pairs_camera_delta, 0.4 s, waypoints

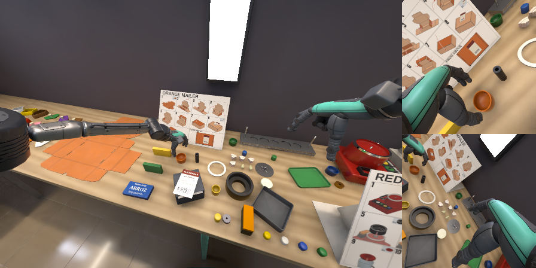R 293 17 360, 0 78 63, -26 -61 75, 96, tips 15 -12 123, 23 106 124, 6 106 125, -10 40 66, -21 39 60. L -106 78 677, 0 77 63, -50 55 -67, 68, tips 15 -6 125, 23 -88 126, 6 -88 125, -10 -40 66, -21 -39 60. Base. Head 0 36. Camera 570, 0 -78 -63

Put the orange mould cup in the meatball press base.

R: position x=+0 y=+0 z=+0 thumb thumb_x=+0 thumb_y=+0 thumb_z=+0 index index_x=+0 index_y=+0 index_z=+0 middle middle_x=+0 middle_y=+0 middle_z=+0 ring ring_x=+0 ring_y=+0 ring_z=+0 little little_x=+0 little_y=+0 little_z=+0 | L: position x=+1 y=+44 z=+42 rotation rx=+0.0 ry=+0.3 rz=-0.4 grip=+1 thumb thumb_x=+0 thumb_y=+0 thumb_z=+0 index index_x=+0 index_y=+0 index_z=+0 middle middle_x=+0 middle_y=-1 middle_z=+0 little little_x=+1 little_y=+0 little_z=+0 | base forward=+0 left=+0 turn_left=+0.0 | head pan=-0.2 tilt=-0.2
